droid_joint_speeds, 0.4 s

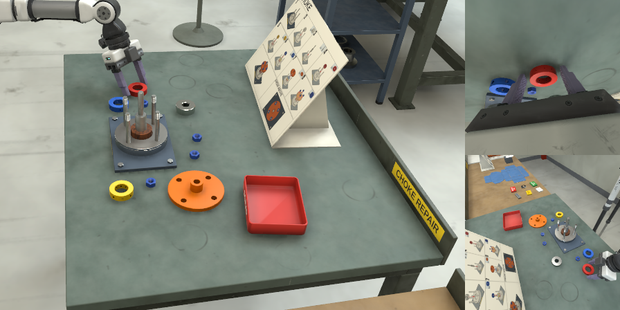R joints -78 74 89 106 92 73 31, 731 118 15, 23 -36 -91, 84 54 0, 68. Torso joints 664. Base. Camera 327 -1217 896, 38 68 -62, 90 -42 10

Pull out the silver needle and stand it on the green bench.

[0.03, 0.10, -0.10, 0.03, -0.10, 0.09, -0.02, 0.67, 0.000, 0.000, 0.000, 0.000]
